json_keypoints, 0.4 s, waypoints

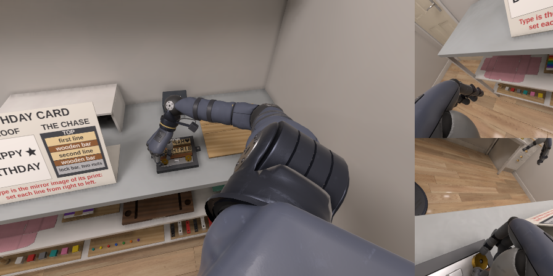R 447 -367 35, -1 0 -100, 16 99 0, 9, tips 14 30 124, 15 65 125, 7 43 67, -9 40 59, -21 40 53. L 611 227 99, 0 0 -100, -100 0 0, 96, tips 15 12 123, 21 -106 124, 4 -106 125, -13 -107 122, -28 -104 102. Base. Head -60 48. Camera 89 -68 655, 33 -58 -75, -87 -50 0
{"right": {"points": [448.3, -366.9, 154.8, 444.6, -381.3, 34.9, 449.3, -352.7, 34.8], "thumb": [13.8, 30.0, 124.1], "index": [15.3, 64.6, 125.4], "middle": [6.8, 43.4, 67.0], "ring": [-9.5, 40.1, 59.1], "little": [-20.8, 40.3, 53.4]}, "left": {"points": [610.9, 227.4, 218.9, 552.7, 227.3, 99.0, 668.7, 227.4, 98.9], "thumb": [15.1, 12.0, 123.1], "index": [21.1, -105.6, 124.2], "middle": [4.0, -106.2, 125.3], "ring": [-12.6, -106.9, 121.5], "little": [-28.2, -104.4, 102.2]}, "base": [0.0, 0.0, 0.000], "head": [-1.053, 0.842]}

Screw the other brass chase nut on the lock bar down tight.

{"right": {"points": [447.9, -367.5, 155.1, 438.7, -373.4, 35.2, 454.5, -361.1, 35.1], "thumb": [16.3, 36.4, 122.5], "index": [16.1, 57.3, 123.7], "middle": [6.9, 44.4, 63.2], "ring": [-10.5, 41.8, 57.1], "little": [-21.3, 41.8, 51.4]}, "left": {"points": [611.0, 227.4, 219.3, 552.9, 227.4, 99.3, 668.9, 227.5, 99.3]}, "base": [0.0, -0.1, 0.000], "head": [-1.051, 0.842]}
